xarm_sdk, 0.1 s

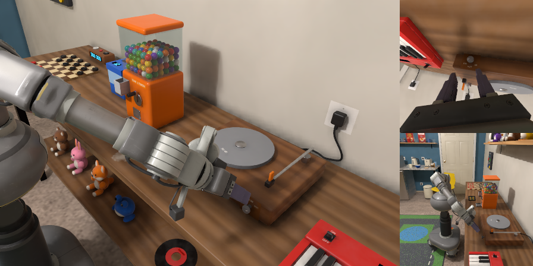R 379 -648 104, 67 -24 -70, -2 94 -34, 44. Camera -41 -946 596, 60 59 -54, 72 -70 3
arm.set_servo_cartesian([379.2, -647.5, 104.4, -154.4, 39.0, -162.1])
arm.set_gripper_position(397)

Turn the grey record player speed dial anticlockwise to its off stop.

arm.set_servo_cartesian([385.6, -648.5, 81.6, -155.8, 40.4, -163.0])
